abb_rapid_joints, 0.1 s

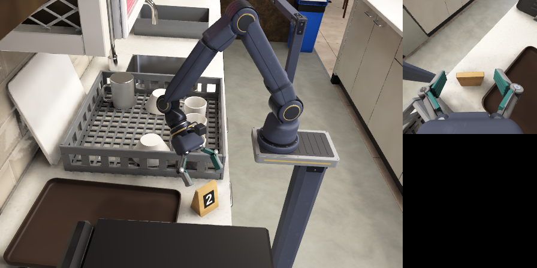R joints -16 28 -2 120 46 69 30, 341 211 113, -50 55 -66, 74 67 0, 96. Camera 372 943 806, -1 -80 -60, -100 -2 5
MoveAbsJ [-15.7,27.8,-2.2,120.3,45.9,68.7,29.7], vmax, fine, tool0;
g_MoveTo 96.0;

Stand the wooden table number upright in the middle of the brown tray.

MoveAbsJ [-15.8,32.6,-1.1,121.5,48.3,63.7,25.5], vmax, fine, tool0;
